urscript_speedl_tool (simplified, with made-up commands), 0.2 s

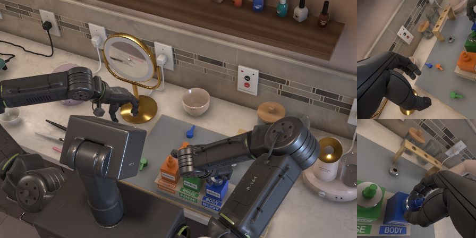R 36 1202 831, 0 100 0, 78 0 62, 28, tips 14 19 104, 20 59 105, 5 60 105, -8 35 48, -18 34 43. L -220 1063 962, 0 100 0, -84 0 -54, 44, tips 13 -11 105, 20 -67 106, 5 -67 105, -8 -34 56, -18 -33 49. Base. Camera 2192, -5 75 66, 100 6 0

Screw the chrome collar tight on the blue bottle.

right: speedl(in_tool([-0.002, 0.001, -0.002, -0.01, 0.00, 0.03]), a=5)
right: rq_move(214)
right: set_thumb([-0.005, -0.001, 0.001])
right: set_index([0.000, 0.000, 0.000])
right: set_middle([0.000, 0.000, 0.000])
right: set_ring([-0.002, 0.005, -0.006])
right: set_little([-0.001, 0.005, -0.005])
left: speedl(in_tool([0.003, -0.001, -0.001, 0.00, 0.00, 0.00]), a=5)
left: rq_move(115)
left: set_thumb([0.000, 0.000, 0.000])
left: set_index([0.000, 0.000, 0.000])
left: set_middle([0.000, 0.000, 0.000])
left: set_ring([0.000, 0.000, 0.000])
left: set_little([0.000, 0.000, 0.000])
set_base([0.000, 0.000, 0.00])
